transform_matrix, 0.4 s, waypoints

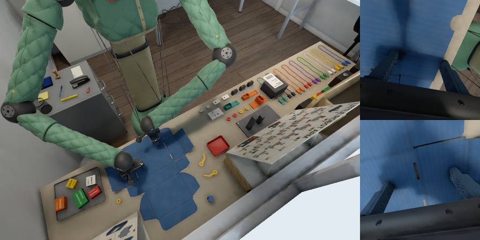R 683 -350 15, -1 0 -100, 0 -100 0, 104. L 554 -165 18, -9 0 -100, -100 1 9, 76. Base. Camera 1050 -217 1033, -45 22 -87, 50 86 -4
right matrix: 1.000 0.004 -0.005 0.683 0.004 -1.000 0.001 -0.350 -0.005 -0.001 -1.000 0.015; gripper: 0.104
left matrix: -0.015 -0.996 -0.092 0.554 -1.000 0.015 0.005 -0.165 -0.003 0.092 -0.996 0.018; gripper: 0.076
base: 0.000 0.000 0.000

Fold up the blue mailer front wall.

right matrix: 1.000 0.000 -0.004 0.682 0.000 -1.000 -0.002 -0.350 -0.004 0.002 -1.000 0.003
left matrix: -0.018 -0.909 -0.415 0.562 -1.000 0.016 0.008 -0.166 -0.001 0.416 -0.910 0.017; gripper: 0.068
base: 0.000 -0.001 0.000
